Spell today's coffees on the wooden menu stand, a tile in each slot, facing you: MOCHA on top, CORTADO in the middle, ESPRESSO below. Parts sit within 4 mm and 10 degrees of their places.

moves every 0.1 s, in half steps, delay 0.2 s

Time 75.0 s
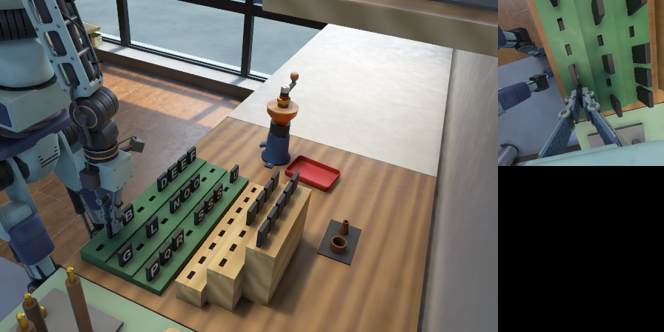C535 R433660415500600500591500458008e405508426

hold
R500488500
R503472499500504500500
R512448499500518500500
R524428496500538500500
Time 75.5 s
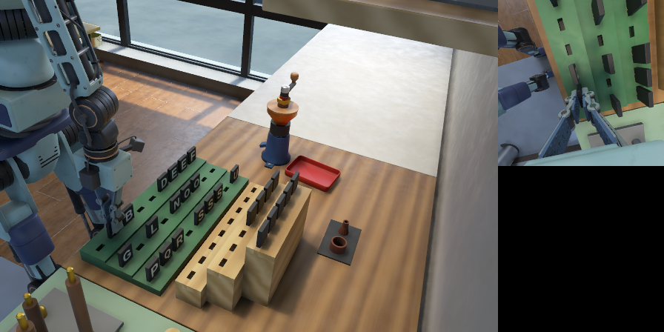C535 R433657415500600500590500457008e403506427

R544418493502568501500
R566414488502592501500
R582416487502604501500
R589422486500606500500
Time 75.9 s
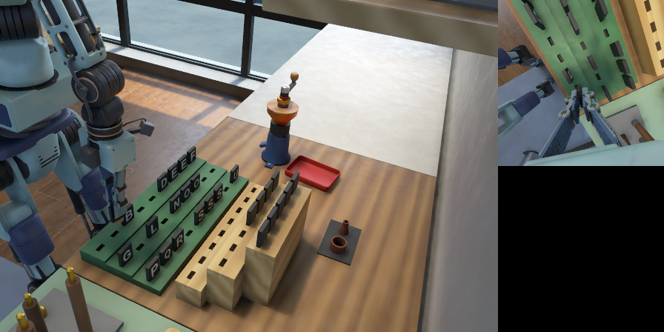C535 R443640413500600500560500420008e399498436

R592442485500608500500
R592464485500608500500
R589486486499606502500
R588496485497606501500
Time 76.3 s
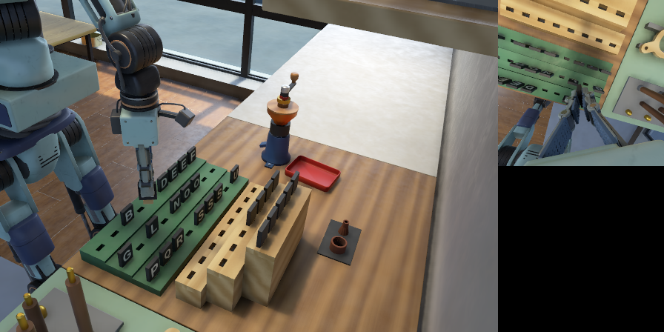C535 R460628411500600500493500400008e407497443

R590500485498608499500
R590502485498606499500
R588502484498608499500
R589502486498608499500
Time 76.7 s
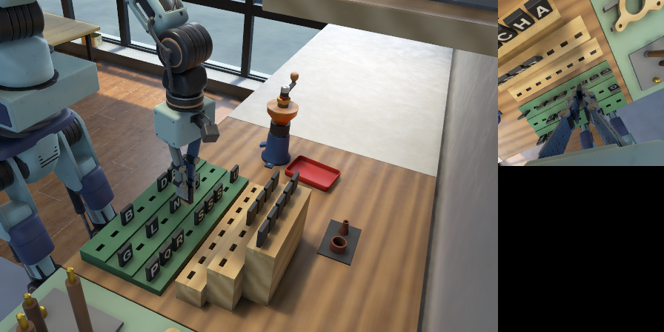C535 R479626407499600500424500435008e422506446

R582500487498606499500
R573500487498600499500
R554502491498580499500
R534506495498554499500
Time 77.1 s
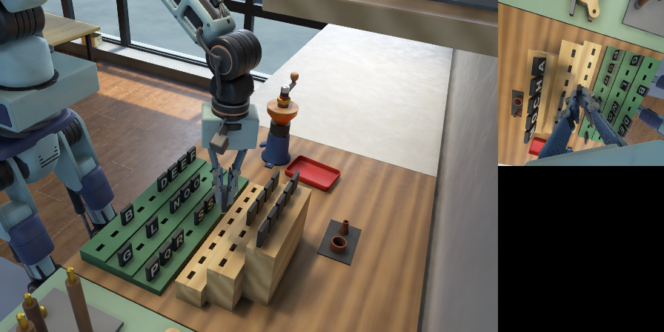C535 R498626404499600500400499510008e436517449

R517506497499526497500
R504504497
R498502499
R499502502500500500500
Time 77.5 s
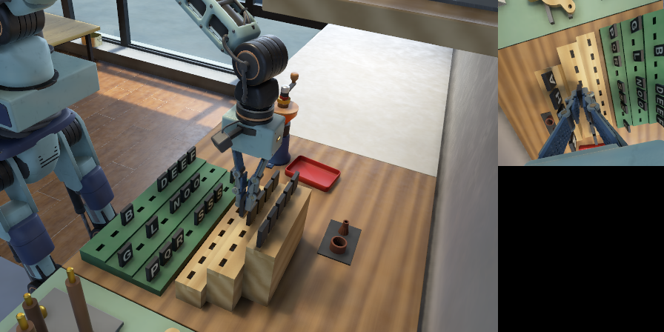C535 R504628403500600500409500542008e439521450

hold
R500500500
R500502500
R500516500
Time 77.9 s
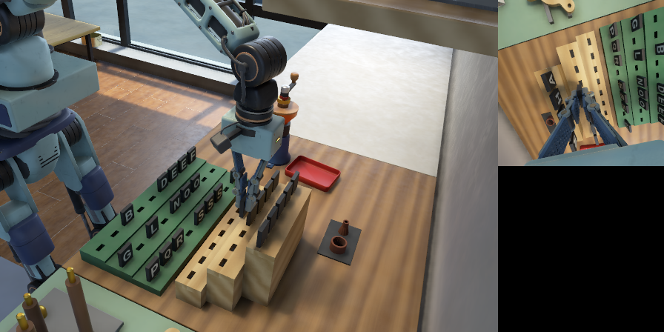C535 R504628403500600500409500542008e439521450

R500534500
R500548500e509520487
R500552500
R499544497
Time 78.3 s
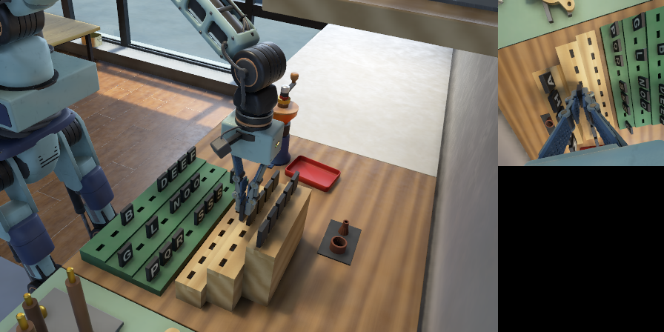C535 R504633403500600500409500542008e441524448

R498534499
R500524500
R500518500
R500510500
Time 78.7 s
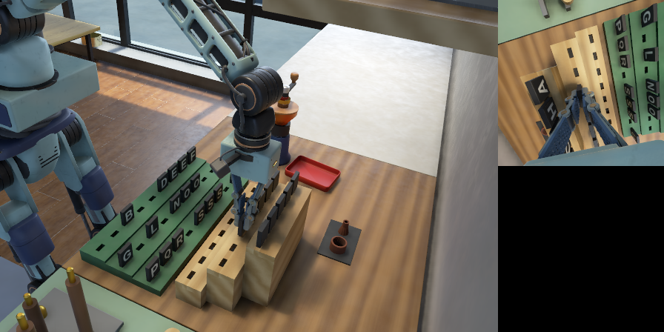C535 R504642403500600500409500542008e442528447

hold
hold
R500506500500500500514
hold
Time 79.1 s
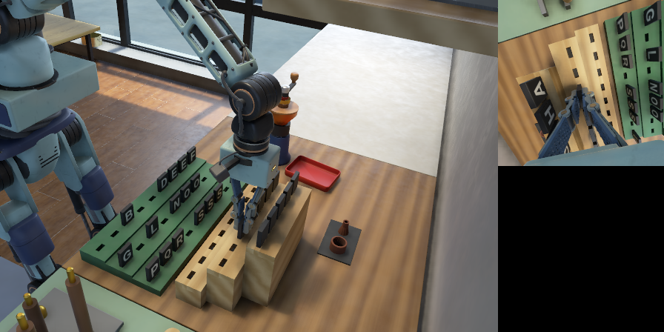C535 R504643403500600500409500542008e443528447

hold
hold
hold
R500498500
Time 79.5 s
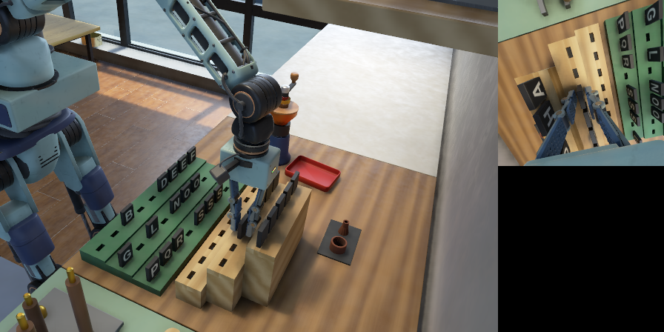C535 R504644403500600500409500542022e443528447

R500494500
R500484500
R500470500
R500456500
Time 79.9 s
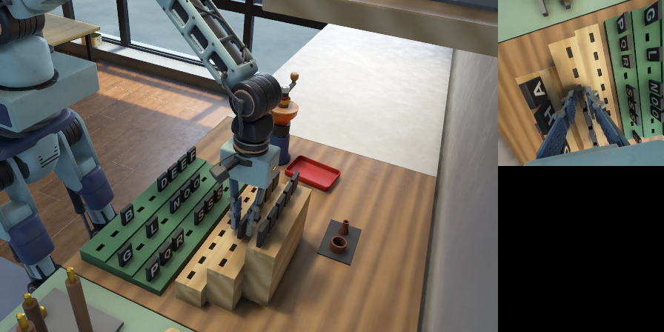C535 R504642403500600500409500542022e442527447

R495456506
R483470516
R463492538
R443510561
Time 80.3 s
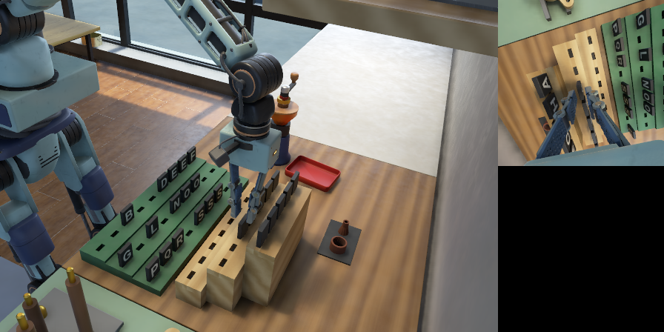C535 R502634405500600499409500542022e439522449

R425522579
R416526588
R412526592
R408526595
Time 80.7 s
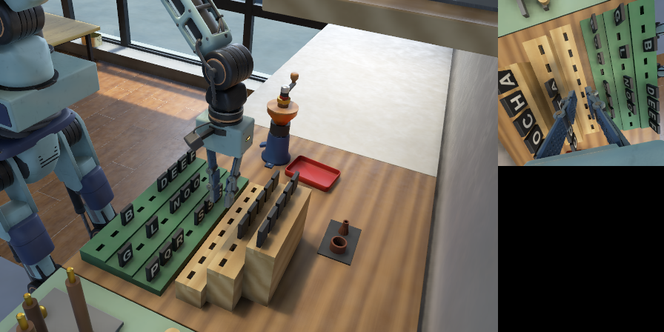C535 R488638420501600499409501542022e433510458

R408526595
R407528597
R413528591
R418528584
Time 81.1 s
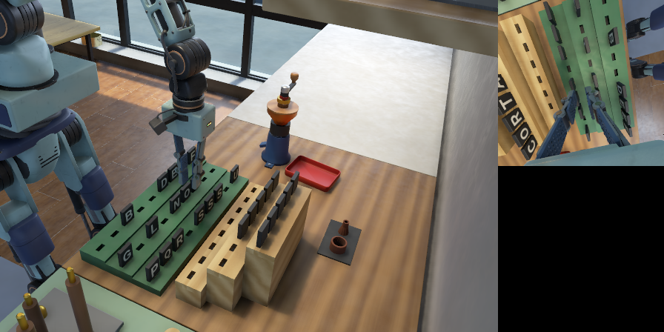C535 R466644444501600499409501542022e425501467

R433526567
R455524547501502503500
R477520524
R491516509
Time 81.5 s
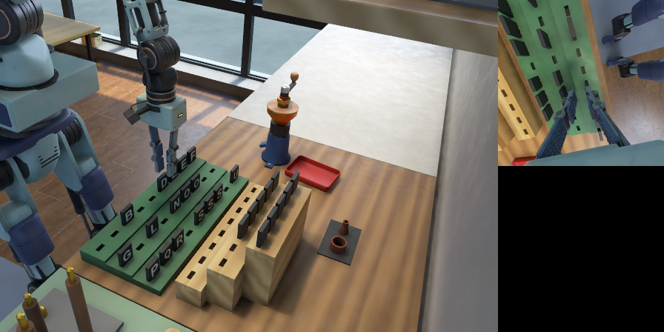C535 R454649456501600499409501542022e423499472

R497510501
hold
hold
hold
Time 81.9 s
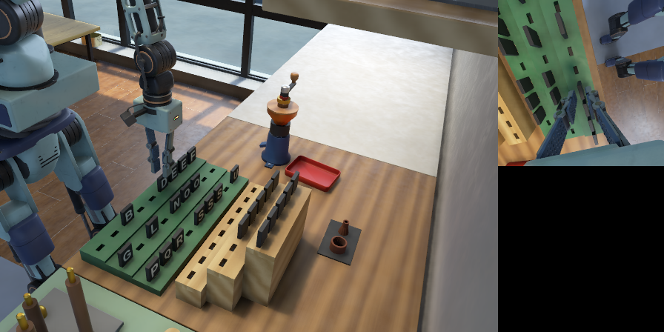C535 R453652458500600500410500543022e425500472

R500512500
R502526501500498500500
R502534501
R499534502
R500526500
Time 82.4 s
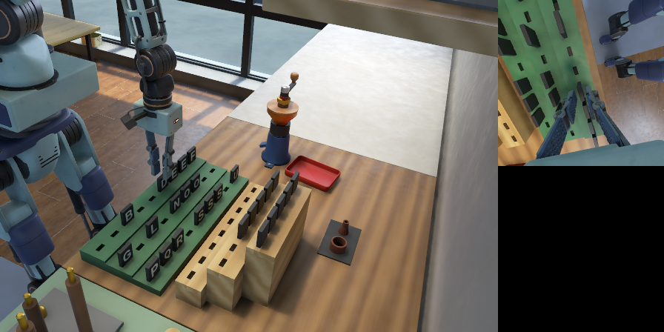C535 R453656458500600500409500542022e428503470

R500514500500500500478
R500506500
R500504500
hold
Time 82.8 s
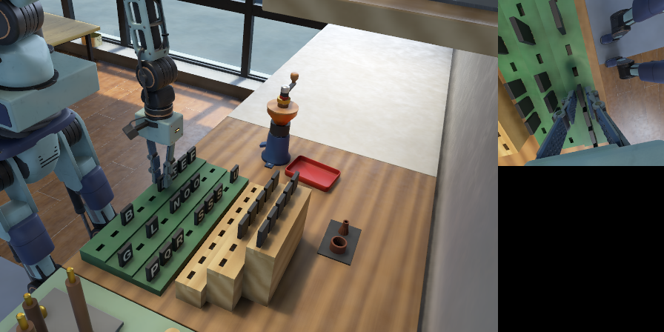C535 R453660458499600500409500542016e431506469

hold
R500488500
R501470498500498500500
R507444490500482500500
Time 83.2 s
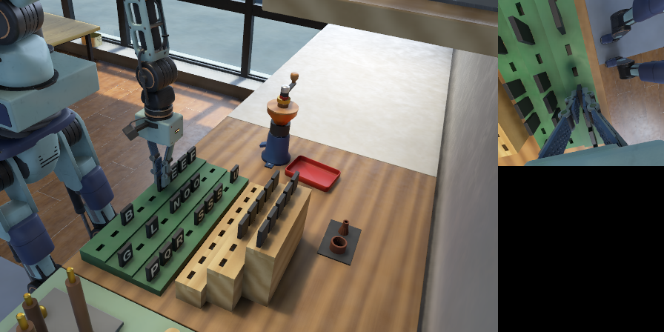C535 R453660458500600500409500542008e431505469

R517424479500462500500
R531414460502434501500
R545410440502408501500
R555410425502394501500
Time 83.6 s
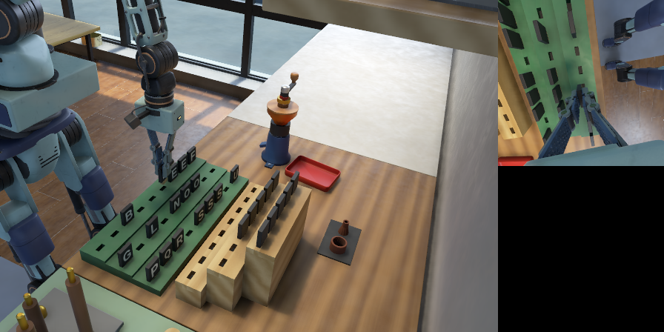C535 R456647455500600500403500523008e420497470

R558416419500392500500
R561436418501392498500e484504443
R561462418501392498500e502518436
R561484417500392500500e518532433
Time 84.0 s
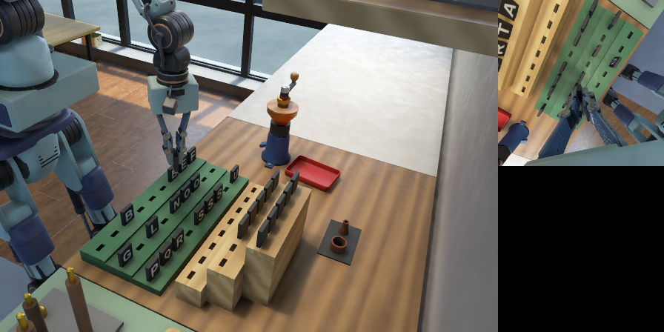C535 R467628438500600500415500448008e412494459

R561496418500392500500
R561502418501392498500
R560502420500392496500
R560502420500392496500
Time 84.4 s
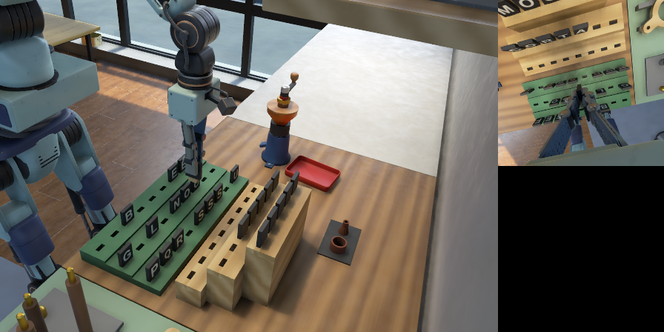C535 R480624420499600500479500402008e416502444

R559500422499394497500
R557500426499394497500
R552502432499398497500
R536506451499420497500
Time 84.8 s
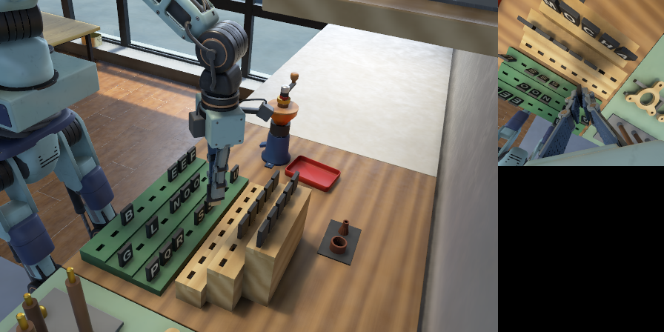C535 R492624403500600500556501417008e421516430

R521512470498448499500
R511514487498474499500
R504512497
R500508500
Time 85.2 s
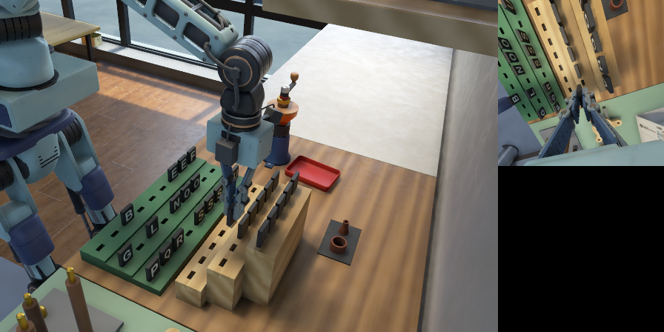C535 R499626393500600500590500456008e424524424

hold
R500500500500500500500
hold
R500502500
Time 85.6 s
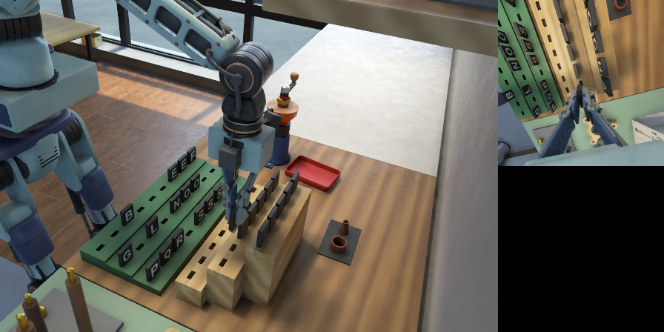C535 R499628393500600500590500457008e424525424

R500516500
R500534500500498500500
R502548501
R501552503
R499544502
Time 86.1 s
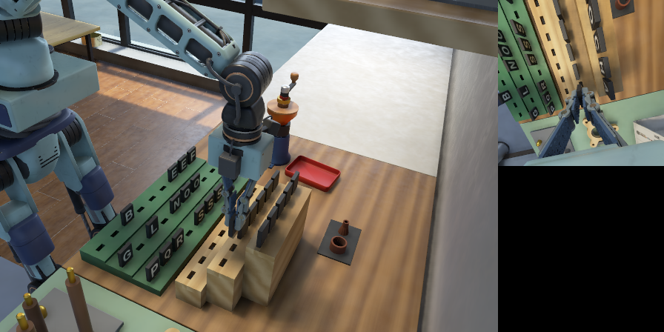C535 R499634393500600500591500458008e425528423

R500534500
R500524500
R500518500
R500510500
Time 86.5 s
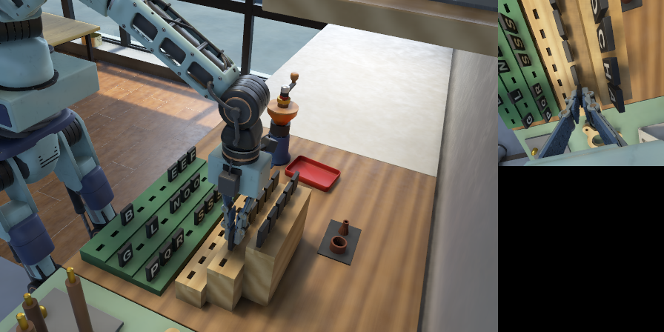C535 R500642393500600500591500458008e427531422

hold
hold
R500502500500500500514
hold
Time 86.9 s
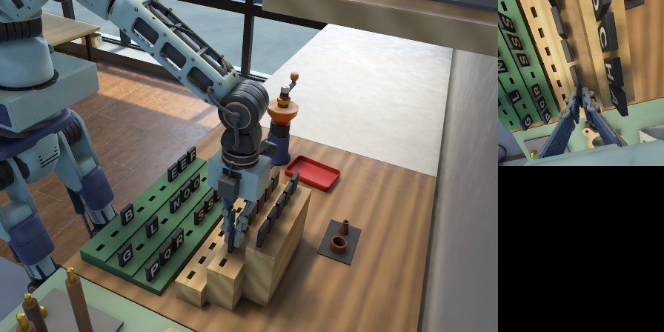C535 R499643393500600500591500458008e427532421

hold
hold
R500494500
R500486500
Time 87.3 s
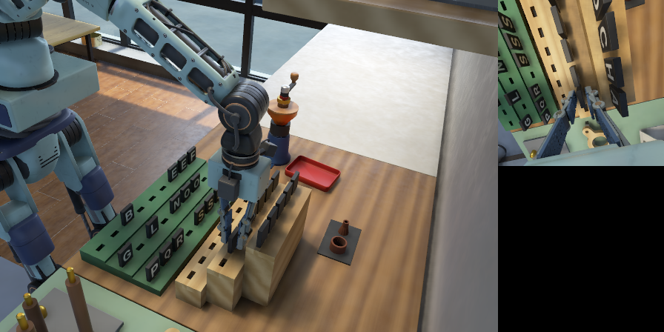C535 R499643393500600500591500458022e427532421

R500472500
R500456500
R496452507
R491464522
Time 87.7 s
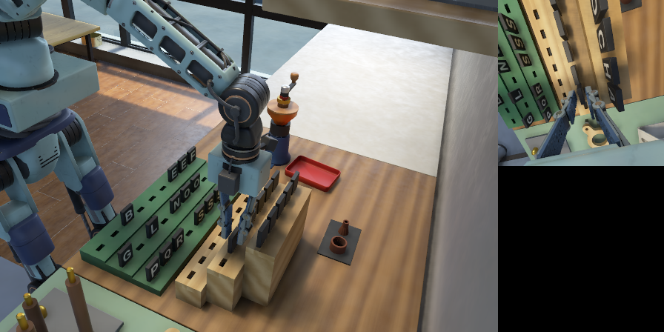C535 R499637393500600500591500458022e426529422

R481482547
R472498575
R462512599
R455522614
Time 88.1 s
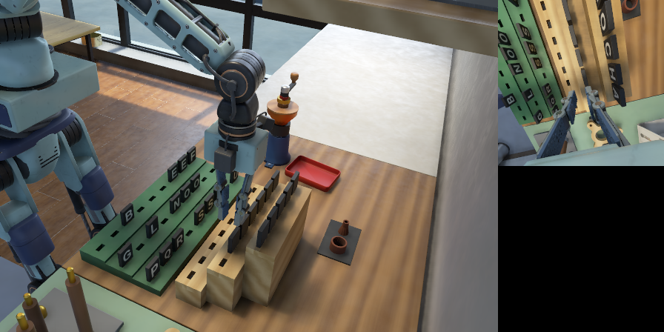C535 R496633403501600500591499458022e422520427

R453528617502502501500
R453530617
R454532616
R454532616
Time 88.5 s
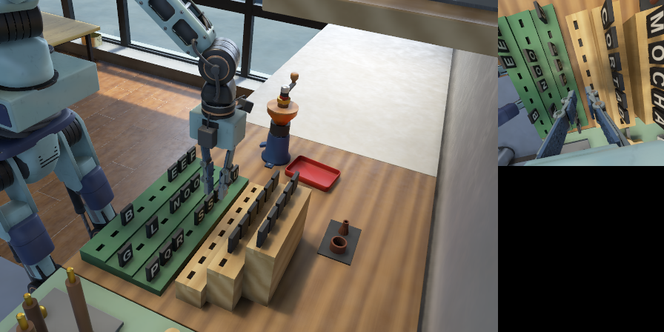C535 R486638428501600500591499458022e421510437

R456532612
R457532608
R466530586
R476530557
